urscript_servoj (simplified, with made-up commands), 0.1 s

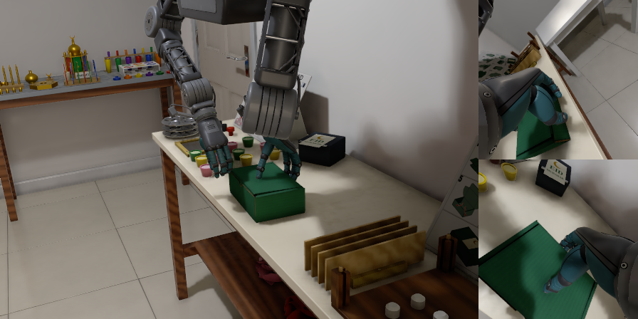R joints -22 17 -64 107 -31 -72 61, 108 27 877, -28 -4 -96, 95 16 -28, 86, tips 17 -1 125, 21 100 125, 4 99 126, -12 100 122. L joints -24 54 -78 123 -22 -33 -1, -42 88 903, 12 5 -99, 4 100 5, 36, tips 15 -21 124, 21 -72 126, 4 -72 125, -13 -73 121. Torso joints 593. Base. Camera -488 -1181 1427, 35 87 -35, 92 -40 -5
right: servoj([-0.3839, 0.2941, -1.1217, 1.8710, -0.5404, -1.2537, 1.0680])
right: rq_move(28)
right: set_thumb([0.017, -0.001, 0.125])
right: set_index([0.021, 0.100, 0.125])
right: set_middle([0.004, 0.099, 0.126])
right: set_ring([-0.012, 0.100, 0.122])
left: servoj([-0.4204, 0.9478, -1.3656, 2.1417, -0.3901, -0.5684, -0.0122])
left: rq_move(159)
left: set_thumb([0.015, -0.021, 0.124])
left: set_index([0.021, -0.072, 0.126])
left: set_middle([0.004, -0.072, 0.125])
left: set_ring([-0.013, -0.073, 0.121])
set_torso([0.593])
set_base([0.000, 0.000, 0.0000])

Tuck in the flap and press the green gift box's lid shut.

right: servoj([-0.3984, 0.3118, -1.1455, 1.8527, -0.6359, -1.2046, 1.1272])
right: rq_move(25)
right: set_thumb([0.014, -0.003, 0.125])
right: set_index([0.021, 0.099, 0.126])
left: servoj([-0.4543, 1.0054, -1.3454, 2.1663, -0.4284, -0.5364, 0.0212])
left: set_index([0.021, -0.073, 0.125])
set_base([0.000, 0.000, -0.0001])
